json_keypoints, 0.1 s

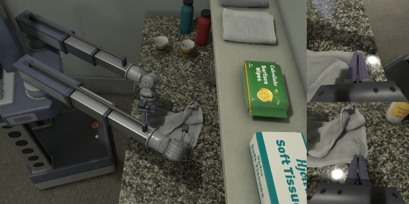R 642 -601 41, 39 45 -80, 75 -66 0, 4. L 478 -488 40, -25 -53 -81, -91 42 0, 4. Camera 364 -1160 1174, 14 58 -80, 97 -25 -1
{"right": {"points": [594.4, -655.1, 137.3, 632.5, -593.0, 41.1, 650.7, -608.9, 41.1]}, "left": {"points": [508.7, -423.7, 137.1, 467.6, -482.8, 40.3, 489.4, -492.9, 40.3]}}

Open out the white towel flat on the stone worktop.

{"right": {"points": [592.4, -657.1, 140.2, 631.8, -592.7, 46.1, 650.5, -609.0, 46.0]}, "left": {"points": [510.2, -421.3, 139.9, 468.0, -483.4, 45.6, 489.7, -493.5, 45.5]}}
